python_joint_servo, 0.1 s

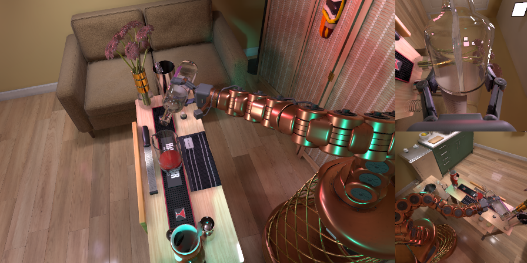R joints 46 4 -29 30 4 -16 -36, 636 -377 1167, 85 -53 0, -1 -3 100, 74. Torso joints 526. Camera 672 321 1780, -9 -62 -78, -98 21 -6
arm.servo_j([0.800, 0.075, -0.503, 0.522, 0.074, -0.281, -0.621])
arm.gripper.move(0.074)
torso.move(0.526)

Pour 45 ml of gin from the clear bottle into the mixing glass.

arm.servo_j([0.799, 0.075, -0.510, 0.523, 0.084, -0.282, -0.645])
arm.gripper.move(0.064)
